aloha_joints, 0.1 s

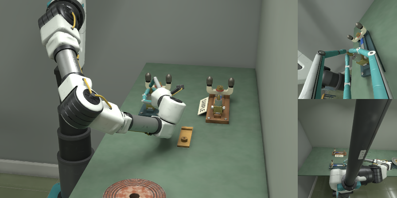R joints 40 61 -77 104 -28 61 -115, 334 -25 113, -31 94 -13, 5 -12 -99, 10, tips 0 -10 198, 11 6 199, -10 6 199. Torso joints 373. Base. Camera 449 -1691 795, -7 91 -40, 100 7 -1
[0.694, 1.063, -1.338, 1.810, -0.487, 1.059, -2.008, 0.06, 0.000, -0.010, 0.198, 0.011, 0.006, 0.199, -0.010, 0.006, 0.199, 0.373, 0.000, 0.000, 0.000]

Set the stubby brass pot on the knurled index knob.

[0.658, 1.041, -1.333, 1.769, -0.431, 1.105, -2.043, 0.00, 0.000, -0.007, 0.197, 0.002, 0.003, 0.196, -0.001, 0.003, 0.195, 0.373, 0.000, 0.000, 0.000]
